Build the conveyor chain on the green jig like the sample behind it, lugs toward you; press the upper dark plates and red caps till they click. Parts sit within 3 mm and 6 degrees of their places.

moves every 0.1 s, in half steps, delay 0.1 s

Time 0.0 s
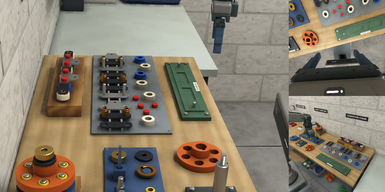C526 R559617565500600500510500599110e643537576

hold
B505500506
B518500521
B534501540
B545502553
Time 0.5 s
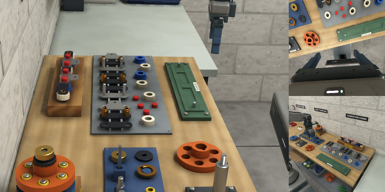C526 R555616561500600500507500600110e640537576

R497502497 B546502554
B538502544
B523501526
hold
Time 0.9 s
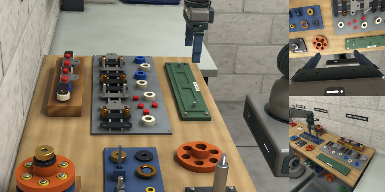C526 R540617546500600500492500600110e622537573

R505498503
R503498503
hold
hold
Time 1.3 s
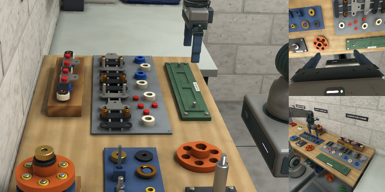C526 R540617546500600500492500600110e620537573

hold
R494510508500506500500
R481522517500516500500
R460536538500536500500
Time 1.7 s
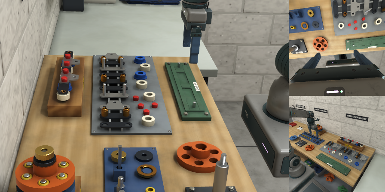C526 R539618547500600500495500600110e620537573

R440546558500554500480
R424558570500564500500
R417568575500570500500
R418574579500572502500
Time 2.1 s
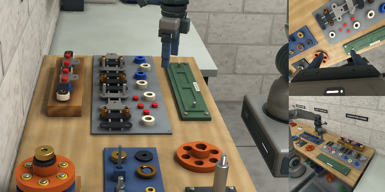C526 R525629560501600500535500593090e607538573

R418576579500574502500
R418576577500574502500
R416574578502572500500
R418568577502572500500
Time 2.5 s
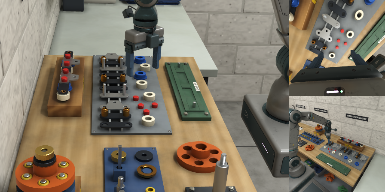C526 R507645576501600499579500561090e586544574

R421562574500570502500
R433552563501558504500
R448542547500544502500
R468524528500528502500
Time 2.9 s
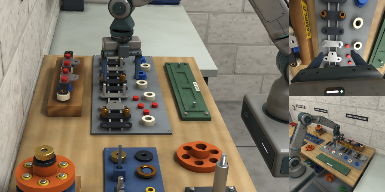C526 R491658591501600500598499518090e567555576

R485510514500514502500
hold
R498500500
hold
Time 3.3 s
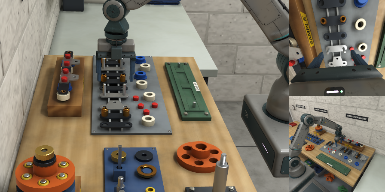C526 R488660594500600500600500508090e562558577

hold
hold
R500512498
R497524497
R497532497
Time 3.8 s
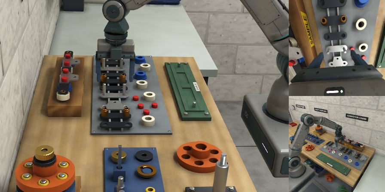C526 R487661593500600500600500508090e561559577

R498532499
R500524500
R500512500
R500504500
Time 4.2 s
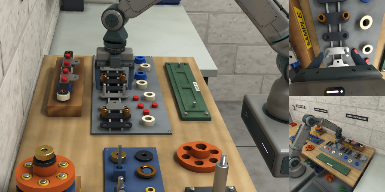C526 R487667593500600500600500508090e559561577

hold
R500500500500500500460
R500500500500500500460
R500500500500500500460
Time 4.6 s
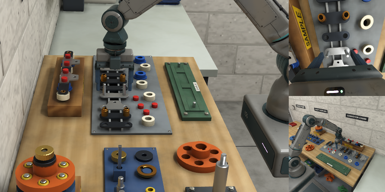C526 R487668593500600500600500508075e558561577

R500500500500500500490
R500500500500500500490
R500500500500500500490
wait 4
R509486502500494500500
R521472503500484500500
R545470508500466500500
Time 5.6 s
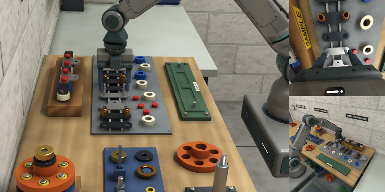C526 R487667593500600500599500510072e559561577

R566476511500448498500
R581484512500434498500
R590490514500428498500
R592496515500428500500
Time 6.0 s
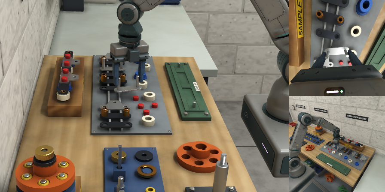C526 R500662595500600500589500545072e570553580

R592500513500428500500
R592504513500428498500
R590506514500428498500
R588508514500428498500
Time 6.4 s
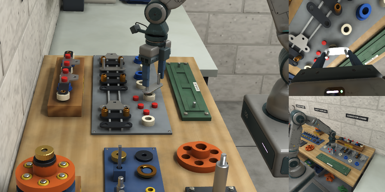C526 R520662599500600500553500585072e584545584

R585508513500430498500
R575508511500440500500
R558506509500454500500
R534502506500472500500
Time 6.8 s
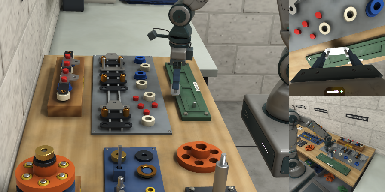C526 R538664602500600500506500600072e595541585

R515502503500486498500
hold
hold
R500498500
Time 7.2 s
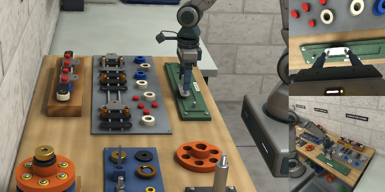C526 R543665602501600500492500600072e598540585

hold
hold
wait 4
R508500498497500505500
R516502498496500509500
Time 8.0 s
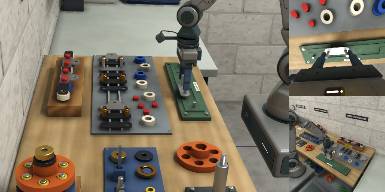C526 R543665602500600499492501600072e598540585

R521504501495498512500
R519506502495500512500
R513506501497500507500
R508506500499500504500
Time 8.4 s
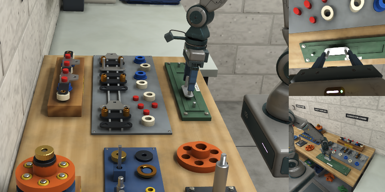C526 R547666603492600496492504600072e602539585

R504506499
R502506501
R503506503
R505504505500500498500
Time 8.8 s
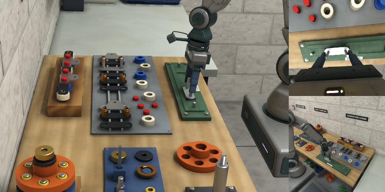C526 R548668603491599495491504600072e602539585

R505502503503500493500
R500502500506500490500
R498504499505500488500
R497504497504500491500
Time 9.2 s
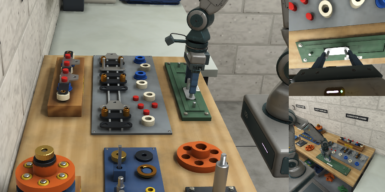C526 R548668603496600498492502600072e600540585

R498504499503500495500
R500502498501500498500
hold
hold
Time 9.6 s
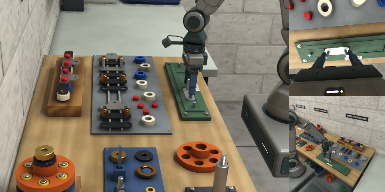C526 R548669603500600500492500600072e598540585

R500502500500500500510
R500502500500500500509
hold
hold
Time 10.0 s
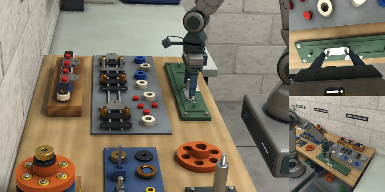C526 R548669603500600500492500600081e598541586

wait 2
R500490500
R500478500
R498470500
R493466504500504500500
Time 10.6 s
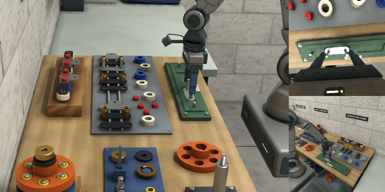C526 R548667603500600500492500600081e600540585

R476466518500516500500
R455472533500532500508
R430480550500548500500
R413484560500560500500
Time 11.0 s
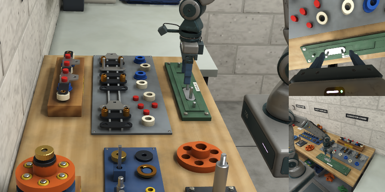C526 R542660606500600500504500600089e601540584

R407490565500566500500
R405494568500568500500
R403500568500568500500
R403502568502568500500
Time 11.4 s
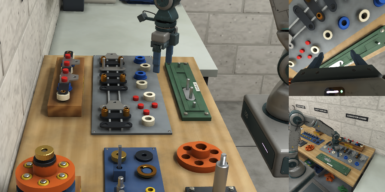C526 R523657620500600499550501587089e586545590

R405504566502566501500
R405506566502566501500
R407508565500566502500
R408508563500564502500
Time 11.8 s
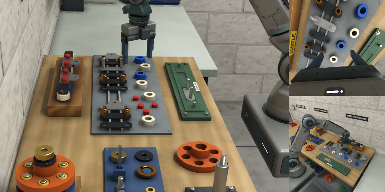C526 R502658634501600500586500552089e568557596

R422506553500554502500
R440506541502542501500
R465504527502526501500
R482502512500512502500
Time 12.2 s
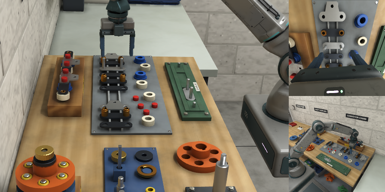C526 R485660645501600500599499513089e554571601

hold
R498498500500500500500
hold
hold
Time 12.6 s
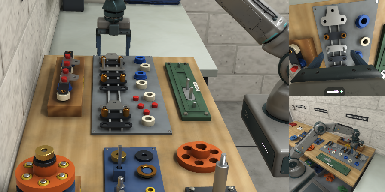C526 R482660647500600500600500508089e552574602

hold
hold
R500512500
R500526500
R500536500
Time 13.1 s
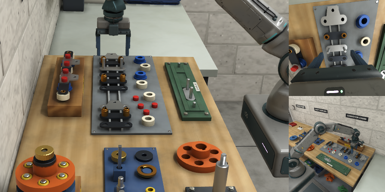C526 R482660647500600500600500508089e552574602

R500536500
R500526500
R500512500
hold
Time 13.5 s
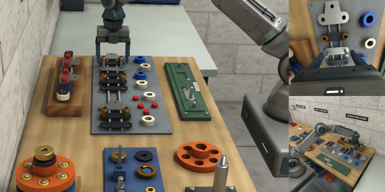C526 R482668647500600500600500508089e550576603

hold
R500500500500500500460
R500500500500500500460
R500500500500500500460
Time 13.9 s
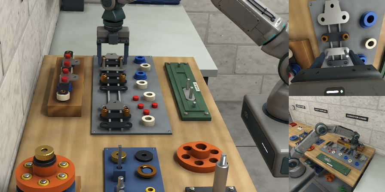C526 R482668647500600500600500508072e550577603

R500502500500500500490
R500502500500500500490
R500502500500500500490
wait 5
R508484498500494500500
R521466495500484500500
R545460489500464500500e545448500
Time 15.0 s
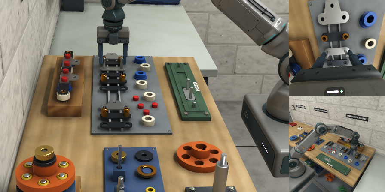C526 R483667647501600500600499510072e551576603

R568472484500446500500
R584482480498436500500
R591488476498430499500
R593496478500428498500
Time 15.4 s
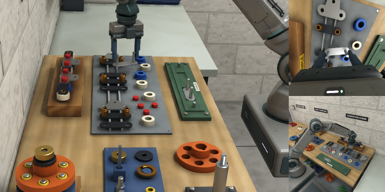C526 R496661644500600500590500544072e563563602

R591502478500428498500
R591506478500426498500
R591508478500426500500
R591510478498428500500
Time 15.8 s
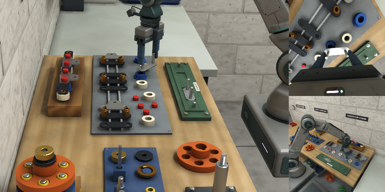C526 R516661639500600500553500585072e577552601

R588510479498432499500
R574510482500442498500
R556510485500454500500
R535506492500472500500
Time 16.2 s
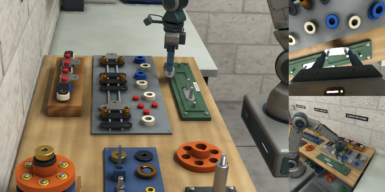C526 R534664635500600500506500600072e589546600

R516502496500486498500
R506500499
hold
hold
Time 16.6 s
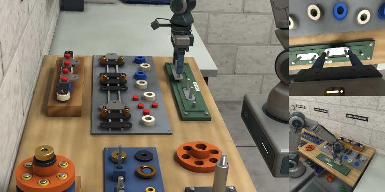C526 R539665634501600500492500600072e592545600

hold
hold
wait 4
R508500500499500506500
R516502500496500511500
